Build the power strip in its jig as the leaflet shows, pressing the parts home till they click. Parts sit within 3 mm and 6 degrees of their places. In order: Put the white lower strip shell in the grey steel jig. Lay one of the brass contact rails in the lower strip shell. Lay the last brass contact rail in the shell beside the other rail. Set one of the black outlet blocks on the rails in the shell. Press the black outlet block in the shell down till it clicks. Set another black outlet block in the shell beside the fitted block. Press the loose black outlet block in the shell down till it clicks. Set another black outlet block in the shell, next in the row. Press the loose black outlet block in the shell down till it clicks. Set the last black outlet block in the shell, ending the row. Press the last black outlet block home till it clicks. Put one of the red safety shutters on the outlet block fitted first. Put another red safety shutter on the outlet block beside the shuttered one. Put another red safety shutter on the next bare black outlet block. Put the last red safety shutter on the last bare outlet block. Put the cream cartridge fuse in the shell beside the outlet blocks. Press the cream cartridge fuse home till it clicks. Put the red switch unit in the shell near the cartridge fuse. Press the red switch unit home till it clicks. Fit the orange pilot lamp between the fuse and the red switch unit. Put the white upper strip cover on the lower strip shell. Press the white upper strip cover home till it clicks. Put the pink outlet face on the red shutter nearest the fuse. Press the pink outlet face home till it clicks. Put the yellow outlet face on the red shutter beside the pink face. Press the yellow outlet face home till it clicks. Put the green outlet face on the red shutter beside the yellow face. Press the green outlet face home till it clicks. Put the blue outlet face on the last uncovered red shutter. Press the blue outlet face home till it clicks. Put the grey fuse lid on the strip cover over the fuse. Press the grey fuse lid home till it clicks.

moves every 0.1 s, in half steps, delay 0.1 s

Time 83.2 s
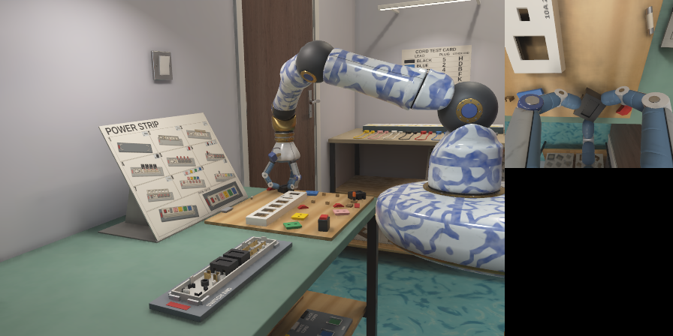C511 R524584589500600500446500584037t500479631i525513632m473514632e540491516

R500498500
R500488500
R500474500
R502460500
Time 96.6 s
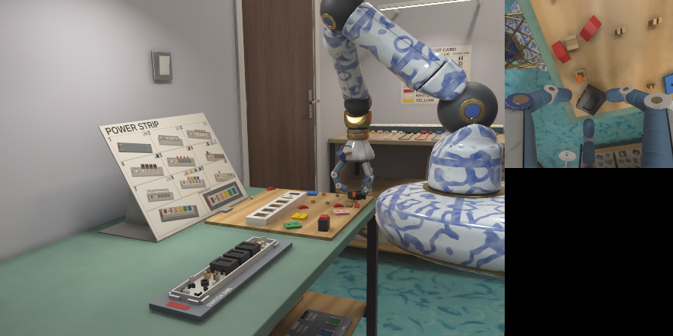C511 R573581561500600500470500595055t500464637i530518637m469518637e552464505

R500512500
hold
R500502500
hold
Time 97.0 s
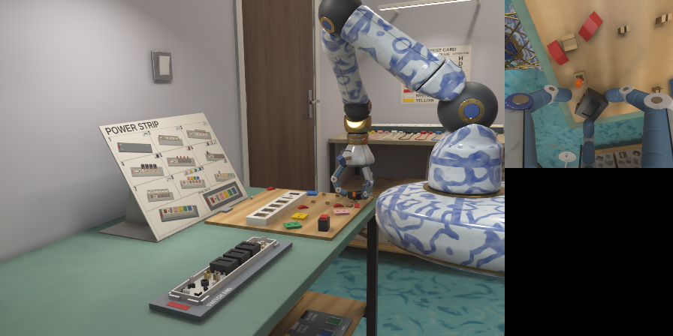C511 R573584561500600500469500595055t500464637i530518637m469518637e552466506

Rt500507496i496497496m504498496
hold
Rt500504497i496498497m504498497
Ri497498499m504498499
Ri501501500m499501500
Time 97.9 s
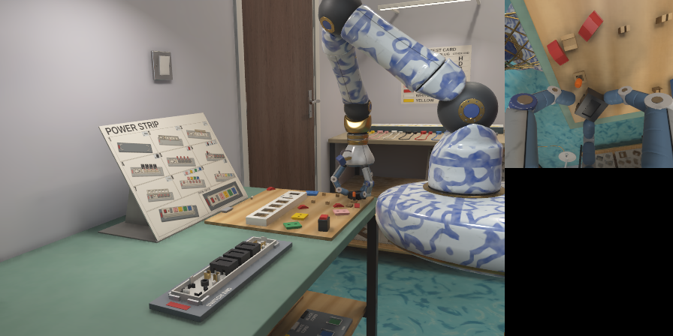C511 R573584561500600500469500595047t500471633i528516633m472516633e552466507

Rt500506500
hold
Rt500504500
hold
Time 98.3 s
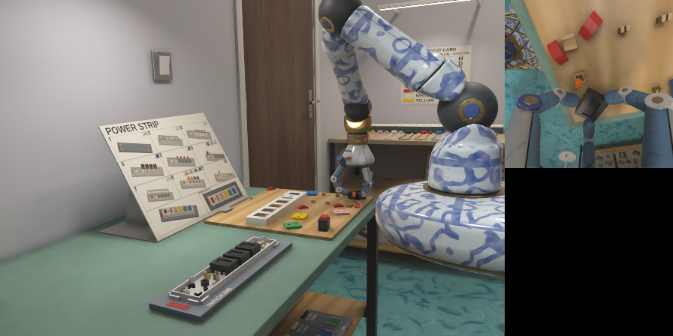C511 R573584561500600500469500595042t500477633i528516633m472516633e552466507

Rt500503500
hold
hold
Rt500501500
hold
Rt500501500
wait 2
Rt500497499i498499499m502499499
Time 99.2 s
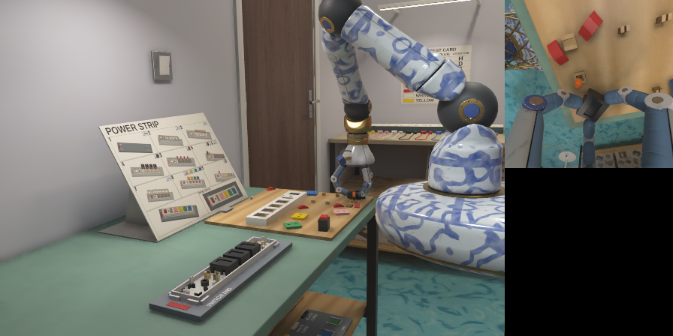C511 R573584561500600500469500595039t500482633i528516633m472516633e552466506

Rt500500498i495497498m505497498
Rt500501500i496498500m504498500
Rt500501501i500501500m501500500
Ri500501500m500501500
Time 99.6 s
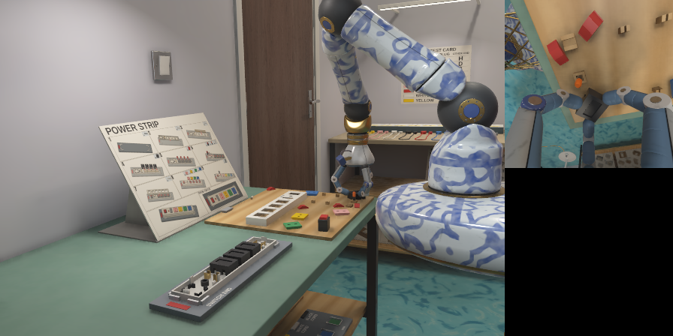C511 R573584561500600500469500595037t500481632i527515633m474515633e552466507

Rt500497499i497498498m503499498
Rt500499498i493496497m506496497
Rt500502497i491495496m509495496
hold
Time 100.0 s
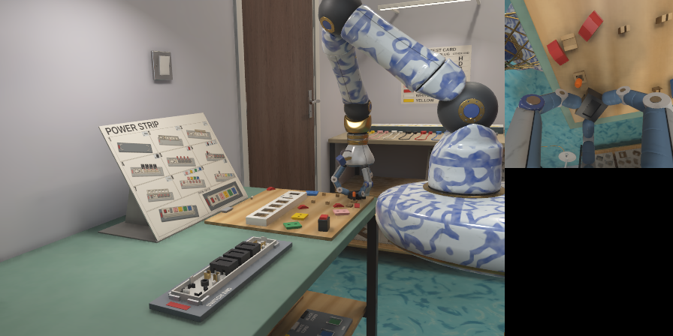C511 R573584561500600500469500595037t500480631i526513632m474513632e552466507

hold
Ri491497496
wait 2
R500492500m509497496
R500482500e501494490
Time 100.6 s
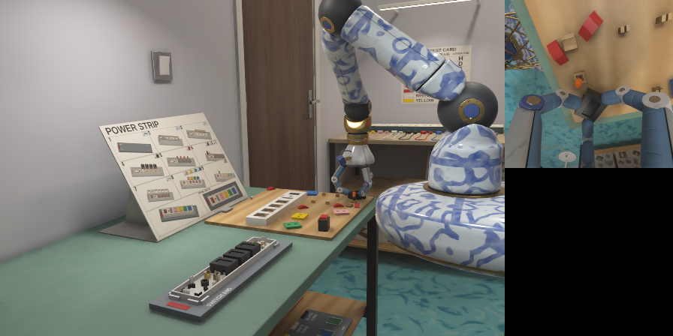C511 R573584561500600500469500595036t500481631i526513632m474513632e552466507

R500468500e503488482
R500456500e509480477
R500454500i491498496e511480477
R500462500e509484481
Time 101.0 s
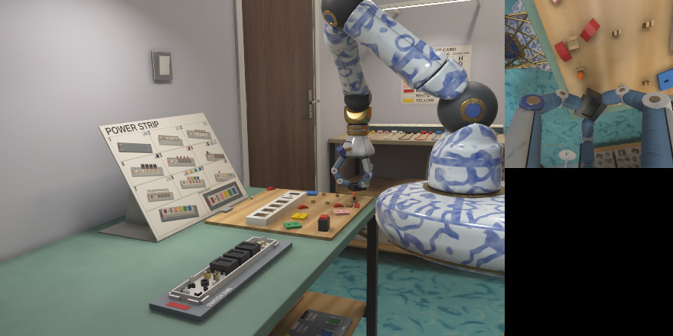C511 R573577561499600500469500595036t500481631i526513632m474513632e553463503

R500474500t500502500e507490486
hold
hold
hold
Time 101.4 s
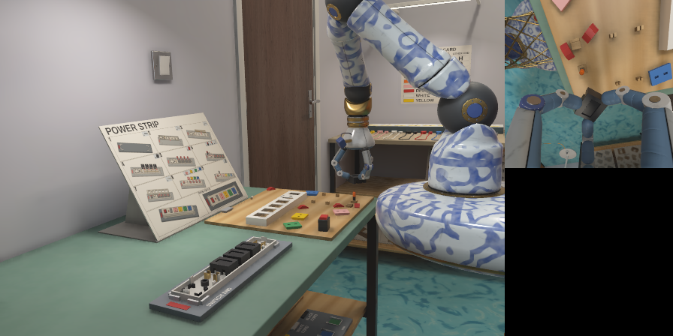C511 R573572561499600500469500595036t500481631i526513632m474513632e554460500

R491492487
R478486473500498500500m510498496
R459490447500484500500
R444494428498468500500e510480430
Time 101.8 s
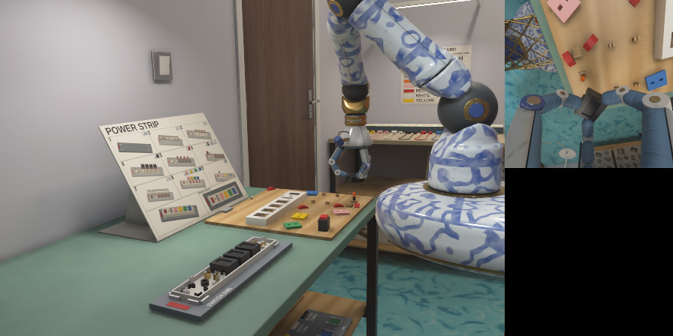C511 R570571557500600500468500595036t500481631i526513632m474513632e555459496

R437498418498450500500e516478427
R435498416498436500500e526474433
R433500414498428500500e530474440
R435500416498428500500e529480448
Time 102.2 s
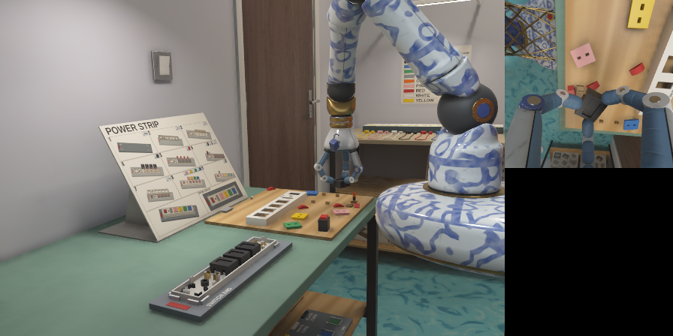C511 R557570540500600500434500575036t500481631i526513632m474513632e558454481

R435500416498428500500e527484454
R433500416498426500500e527486458
R433500416498426500500e522490461
R435500416498428500500e518494465
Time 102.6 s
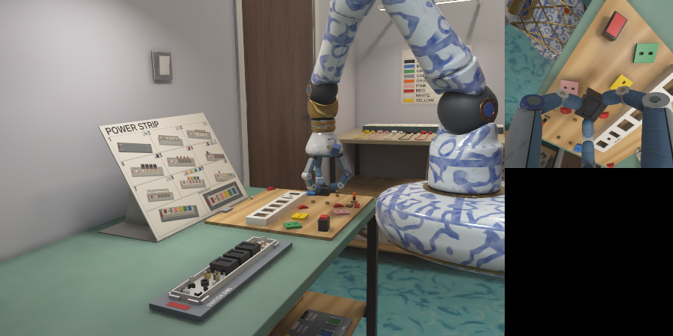C511 R543570522501600500404501530036t500481631i526513632m474513632e564450470

R435500414498428500500
R433498414500428500500i490498496
R433498416500428500500
R433500416498428500500e500508474
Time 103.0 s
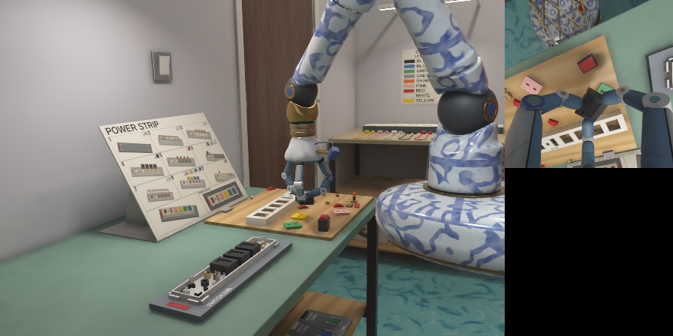C511 R529570504502600501403502477036t500481631i526513632m474513632e567450463

R433500416498428500500e494512474
R435500418498430500500e491512475
R435500416498430500500e489516477
R437504418498434500500e485518479
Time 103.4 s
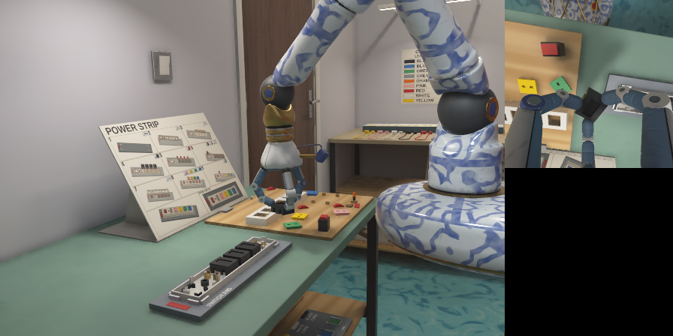C511 R514570485502600502428503431036t500481631i526513632m474513632e566452457

R444510430500452502500m510498496e481522479
R455518443500472502500e479524479
R468526460i490499496
R481530477498498502500
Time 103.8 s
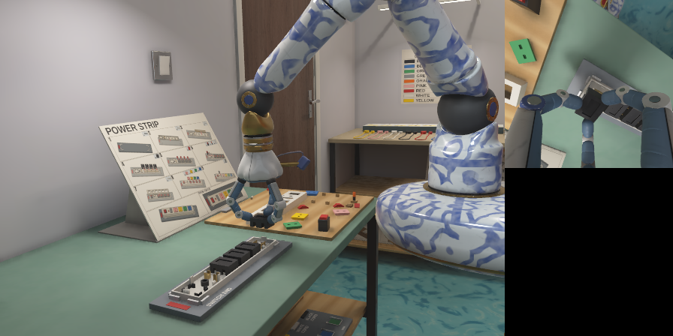C511 R503573471502600503453503412036t500481631i526513632m474513632e562457452

R493528492t500501499
R498524498
R500514500
hold
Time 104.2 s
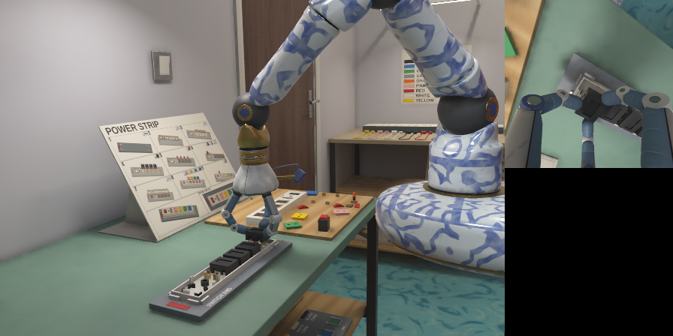C511 R502579469502600502453502412036t500481631i526513632m474513632e558461451

hold
R502502500506500498500
R502508500512500497500
R500510500512502497500
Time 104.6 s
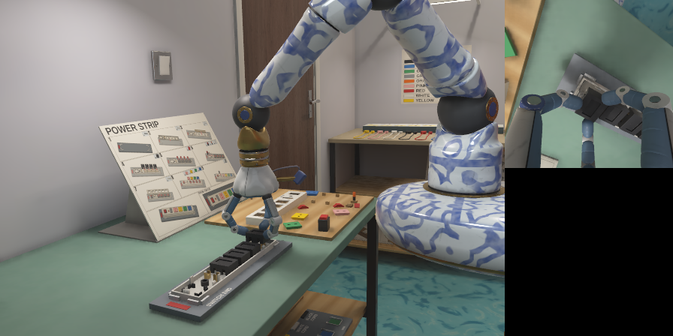C511 R502579469502600505453505412036t500481631i526513632m474513632e558462450

R500510502m510499496
R500510502
R502512500
R502512500t500500501
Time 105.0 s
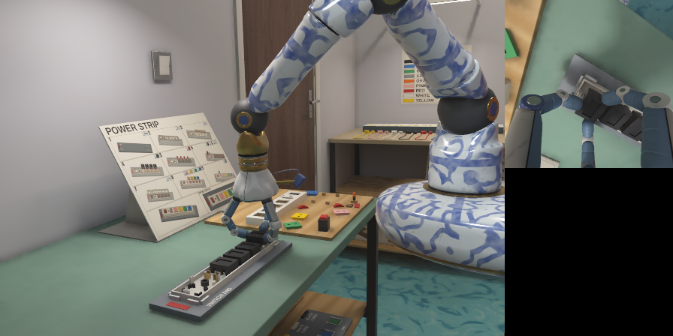C511 R502581469503600508452509413036t500481630i526513632m474513632e558464447

R502514500
hold
Rt500501500i492497498m509497498
hold
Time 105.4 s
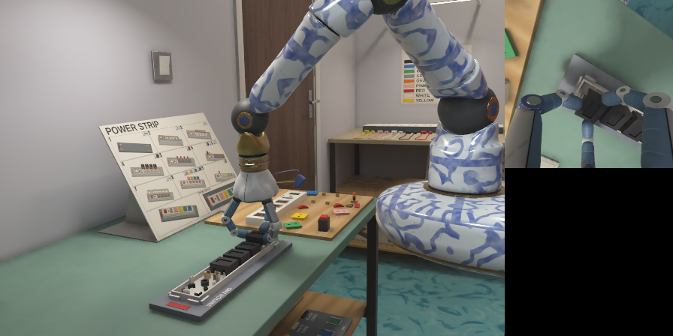C511 R502581469503600508452508413036t500481631i526513631m473513631e557464447

R502508504
Ri494498499m507498498
Ri498499499m502499499
Rt500499500i500501499m499501499
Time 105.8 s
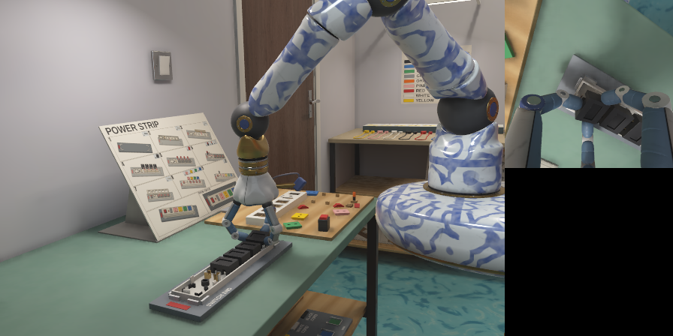C511 R502583469503600508452509413035t500481630i526512632m474513632e557465446

R500498500t500498500i501501499m498501500
Rt500497500i502502501m498501501
Rt500497500i502502503m498501503
Rt500496500i503502504m497502504
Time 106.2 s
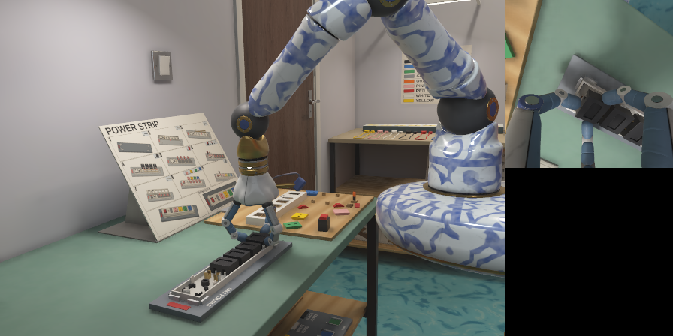C511 R502582469503600509452509413040t500479631i528514632m472514633e557465446

Rt500492502i501502502m499502502
Rt500492502i499501499m501501499
hold
R500500500498500500500t500497501m502500498
